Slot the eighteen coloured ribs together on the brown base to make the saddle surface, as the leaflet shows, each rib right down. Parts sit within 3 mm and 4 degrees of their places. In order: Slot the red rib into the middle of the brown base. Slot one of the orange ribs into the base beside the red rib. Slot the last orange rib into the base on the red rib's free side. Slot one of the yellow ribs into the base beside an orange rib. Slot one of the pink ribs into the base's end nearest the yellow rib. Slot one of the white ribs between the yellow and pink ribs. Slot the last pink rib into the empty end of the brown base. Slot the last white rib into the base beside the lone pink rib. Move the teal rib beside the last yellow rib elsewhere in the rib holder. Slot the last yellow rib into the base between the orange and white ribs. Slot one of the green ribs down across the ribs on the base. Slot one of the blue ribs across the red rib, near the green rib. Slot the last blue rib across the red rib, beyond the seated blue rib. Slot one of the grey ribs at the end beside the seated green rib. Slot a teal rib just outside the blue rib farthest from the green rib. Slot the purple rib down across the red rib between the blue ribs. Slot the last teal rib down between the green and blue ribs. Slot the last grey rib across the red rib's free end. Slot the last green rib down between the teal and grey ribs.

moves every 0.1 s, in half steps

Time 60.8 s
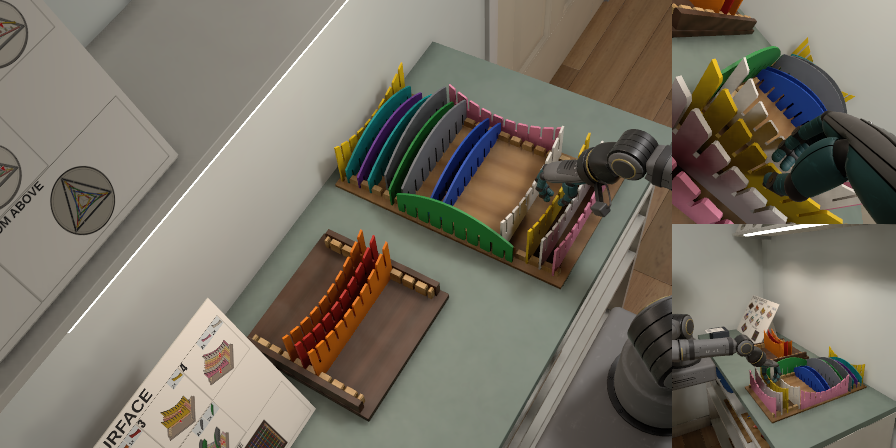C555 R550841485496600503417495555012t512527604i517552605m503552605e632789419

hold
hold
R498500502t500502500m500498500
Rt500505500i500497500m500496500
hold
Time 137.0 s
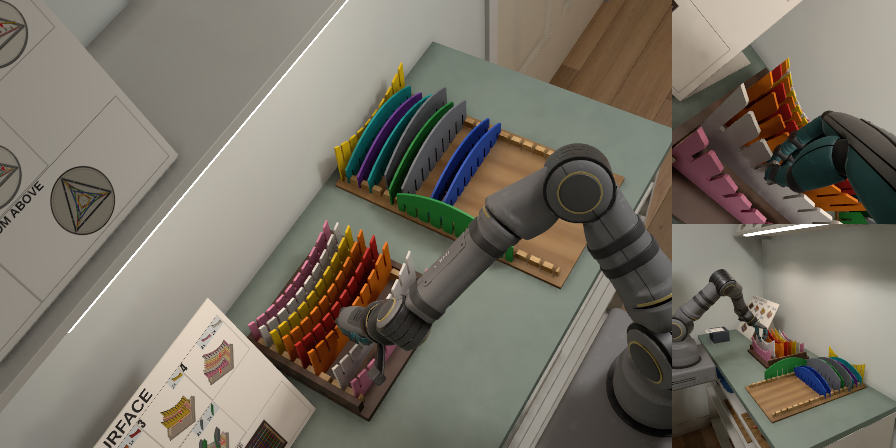C555 R463836420507599511419499559000t514533605i519544605m504545605e544746427

R501504504495500503500
R501504504495500503500
R502504502
R504502501
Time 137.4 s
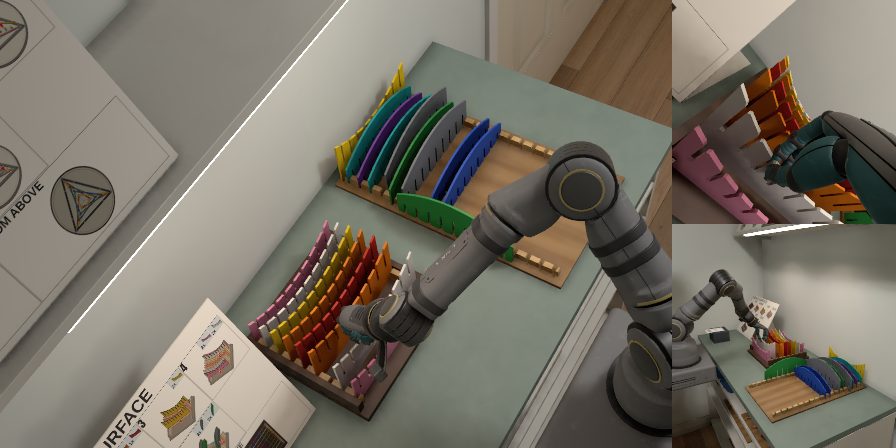C555 R463836421505600508419499559000t514533605i519544605m504545605e545746428

R504502501
R502502502
R500502502
hold
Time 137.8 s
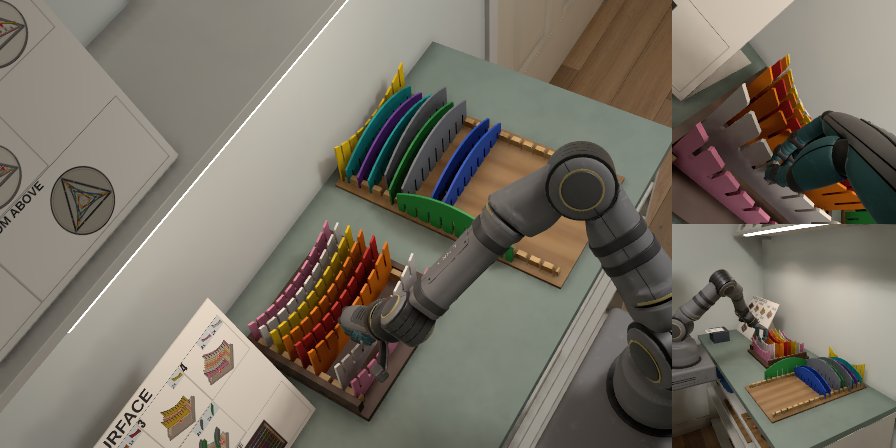C555 R463837421505600508419499559000t514533605i519544605m504545605e545746428

hold
hold
R500502500
R500506500
R500510500
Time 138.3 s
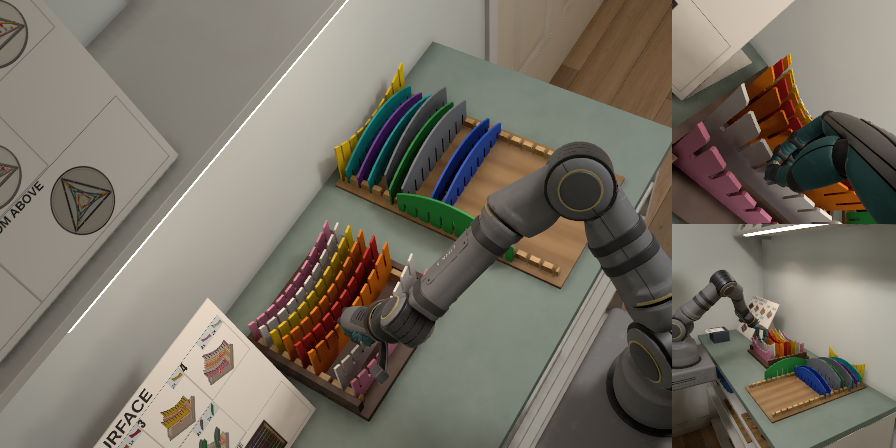C555 R463838421505600508419499559000t514533605i519544605m504545605e544747428

R500512500
R500512500
R500512500
R500512502
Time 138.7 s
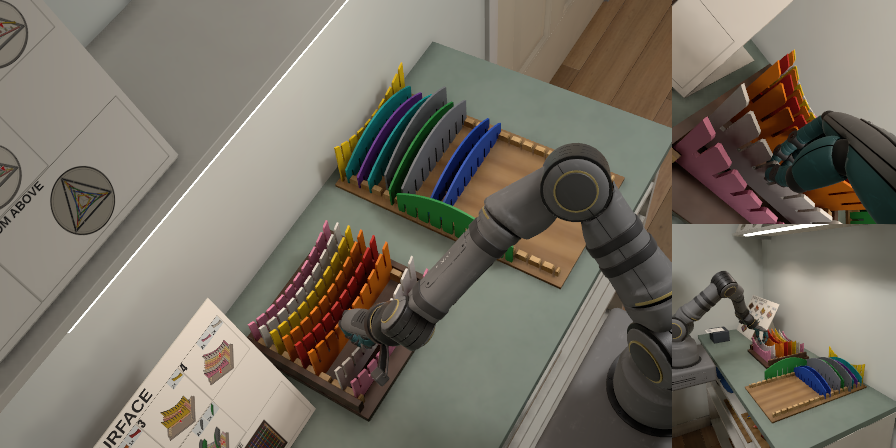C555 R463840421505600508419499559000t513533605i519544605m504545605e543748428

R500514500
R500512500t501508497i499495498m500498499
Rt501500500i500499500m500499500
Rt500499500i500501500m500501500
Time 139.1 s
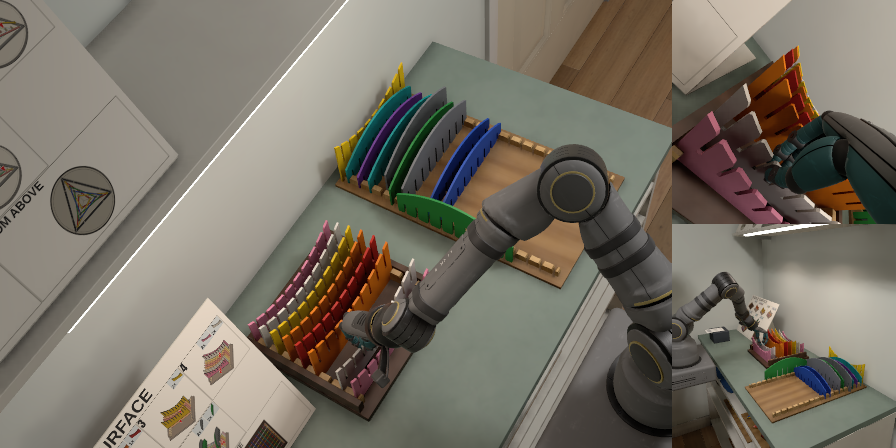C555 R463842421505600508419499559001t513531605i519544606m504545605e542749428

Rt500499500i500502500m500502500
Rt500499500i500503500m500503500
Rt500498500i500503500m500503500
Rt500495500i500506500m500505500
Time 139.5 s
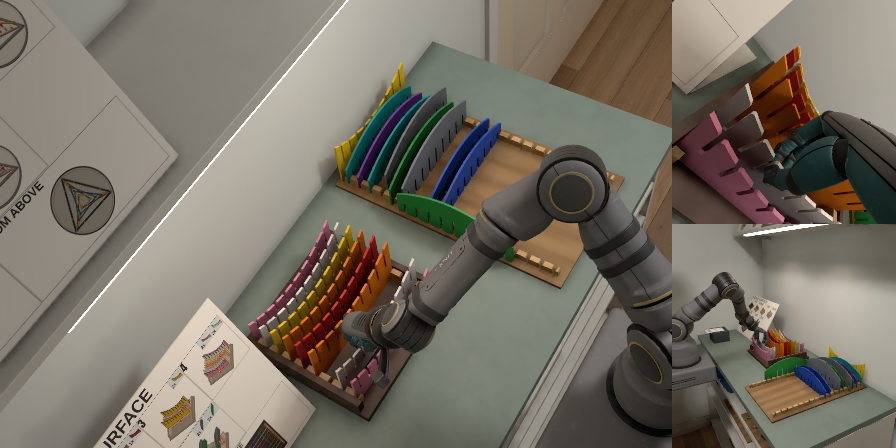C555 R463842421505600508419499559006t513529605i519548606m504549605e542749428

Rt500496499i499505500
Rt500498499
hold
hold
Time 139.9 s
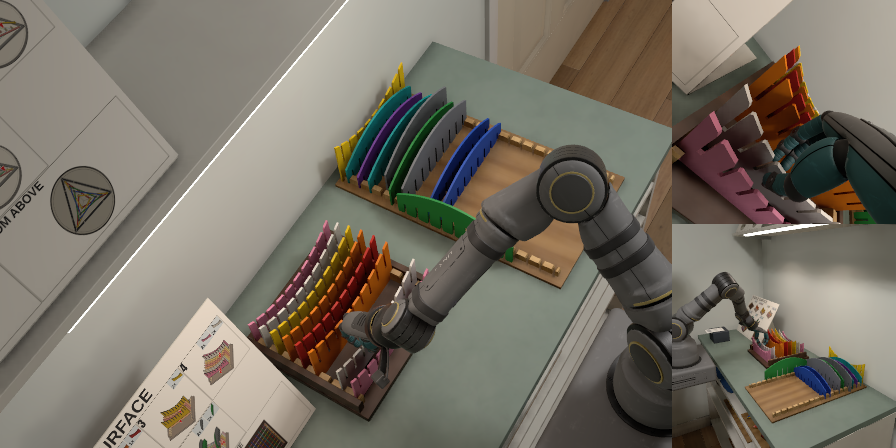C555 R463842421505600508419499559013t513526604i518552606m504552605e542749428

Ri499500500
hold
hold
R500480500e510494502
R500458500
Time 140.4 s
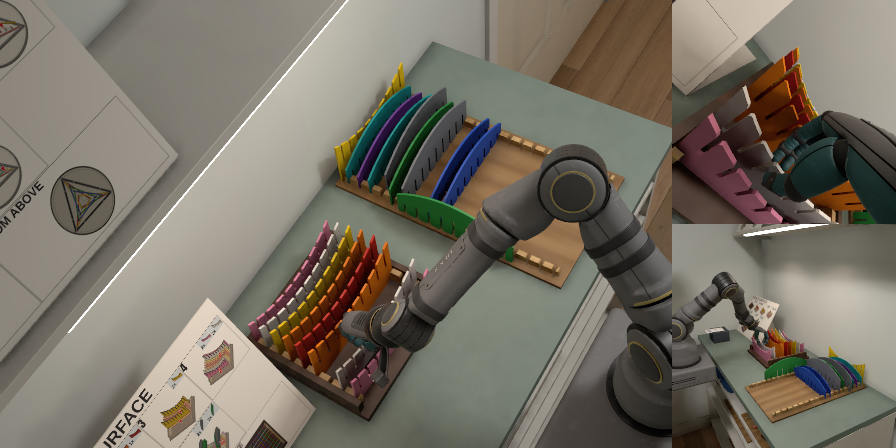C555 R463840420505600508419499559013t513527604i517552606m504552605e543749429

R500426502
R502406502
R502392502e546456477
R501390504e547462482
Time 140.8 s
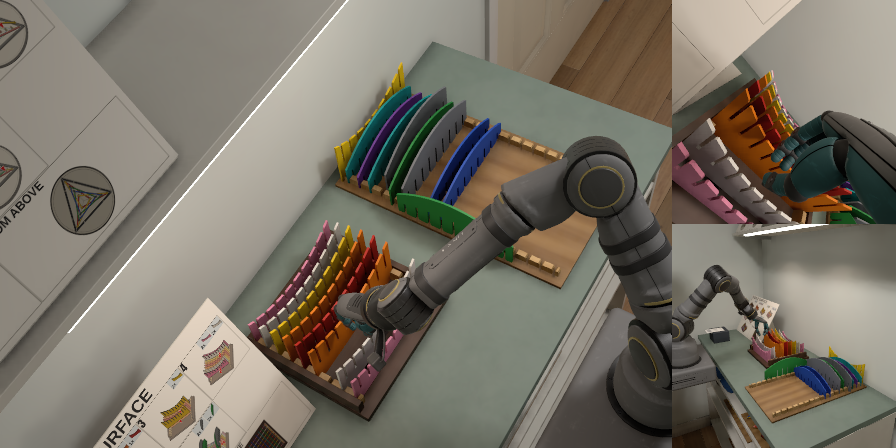C555 R463824421505600508419499559013t513526604i517552606m504552605e549742426

R497398524500500502500
R494412546
R491442576499498504500
R488468602501496506500
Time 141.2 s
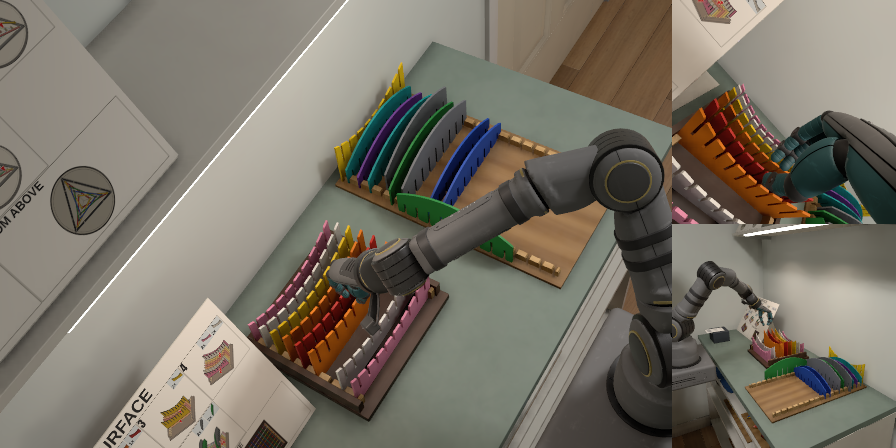C555 R462810429503600508419498559013t513526604i517552606m504552605e556738425

R485490622500496508500e520526541
R485496634502498511500e516536549
R484500638502498511500
R485500640502498511500
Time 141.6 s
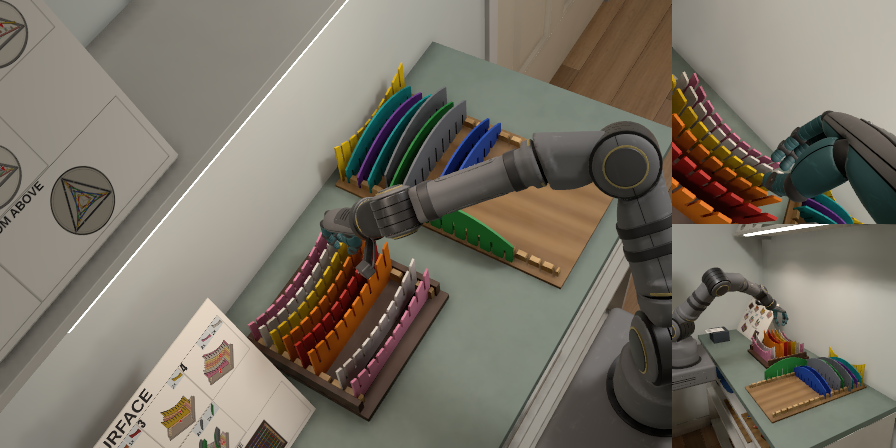C555 R459809452497600508418493557013t513526604i517552606m504552605e559744432

R483500640500496510500
R484500638500496510500
R484500638502496511500e494566548
R485500632502498511500e487568542
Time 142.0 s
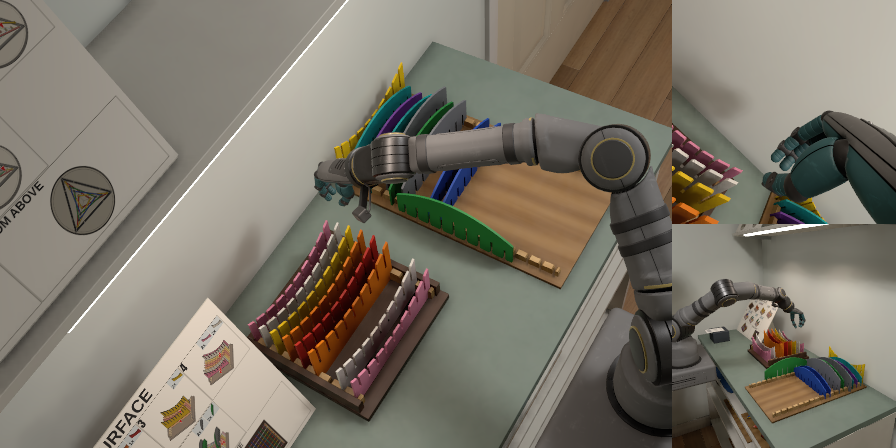C555 R455809476491599508417488555013t513526604i517552606m504552605e559753441

R488502610502498509500e485560531
R491500580501500506500e485546519
R495500542501500504500
R498498518
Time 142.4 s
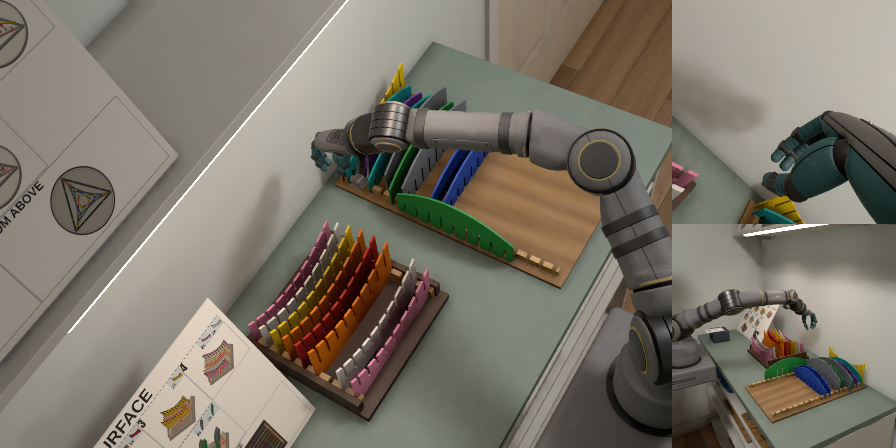C555 R454810489488599508418486555013t513526604i517552606m504552605e556763445

hold
hold
hold
B500499500
B500492500
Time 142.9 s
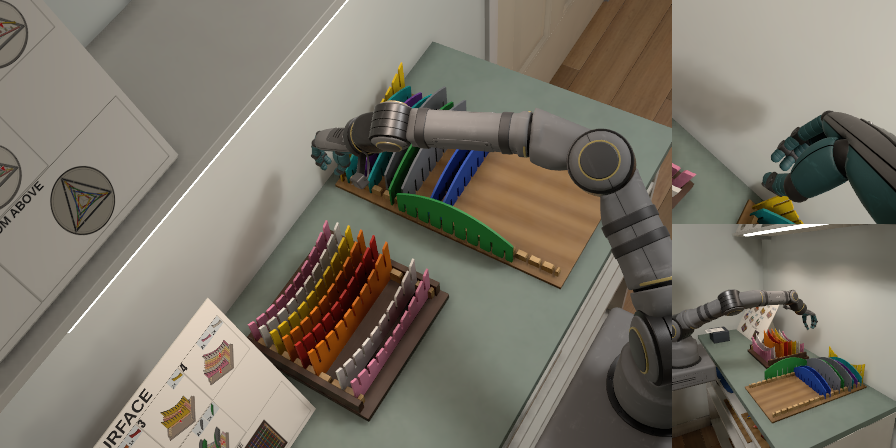C555 R454809490488599508418485555013t513526604i517552606m504552605e556763446

B500480500
B500465500
B500453499
B500444499
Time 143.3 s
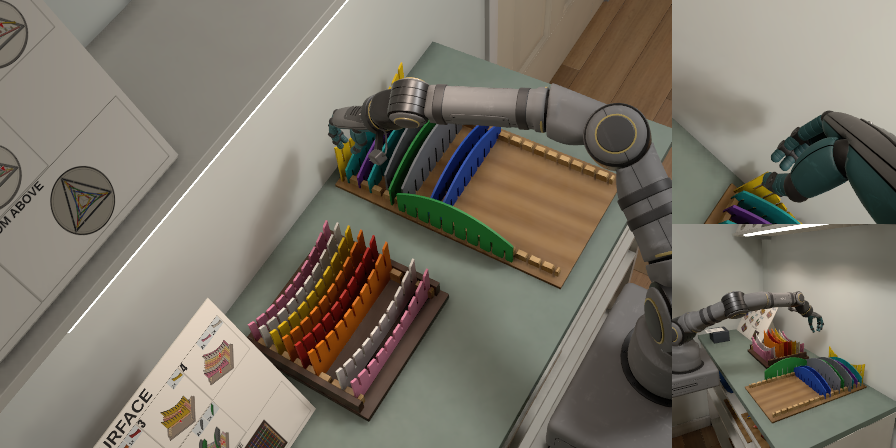C555 R463809503488599508418485555013t513526604i517552606m504552605e563763457

B499439500
B499439500
B500443500
B500451499
